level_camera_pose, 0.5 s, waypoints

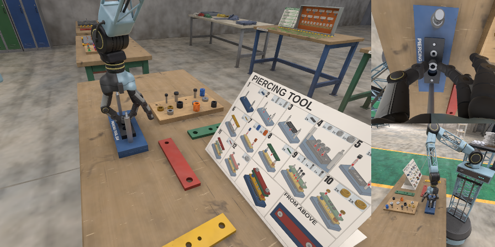R -226 395 665, -1 100 1, 91 0 42, 17, tips 0 -22 176, 30 95 176, 0 18 177, -30 95 176. Base. Camera 471, 1 54 84, 100 -1 0
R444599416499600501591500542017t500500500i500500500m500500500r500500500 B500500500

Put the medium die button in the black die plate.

R444600416495600508591502541002t500507498i500501500m500489496
